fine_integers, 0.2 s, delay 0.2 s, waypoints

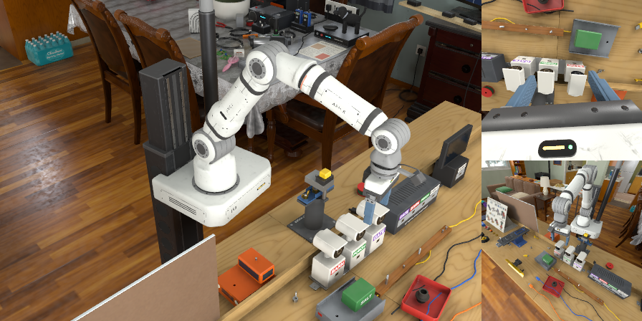R 640 -31 290, -1 0 -100, 0 -100 0, 86. Base. Camera 965 -1004 1127, -51 64 -57, 79 61 -1
64033,-3093,29004,-31398,-20,104,8551,0,0,0

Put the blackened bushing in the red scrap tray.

done
